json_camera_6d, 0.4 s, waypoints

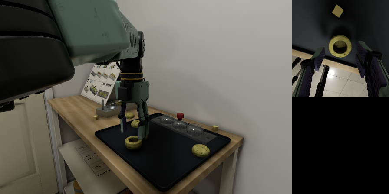R -38 98 487, 1 97 23, 87 11 -49, 60. Base. Camera 281, 0 -97 -23
{"arm": {"position": [-0.038, 0.098, 0.487], "rotation": [0.500, -0.205, 0.842, 0.866, 0.108, -0.488], "gripper": 0.060}, "base": [0.000, 0.000, 0.000]}

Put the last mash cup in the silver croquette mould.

{"arm": {"position": [-0.039, 0.127, 0.493], "rotation": [0.492, -0.202, 0.847, 0.870, 0.113, -0.479], "gripper": 0.060}, "base": [0.000, 0.000, 0.000]}
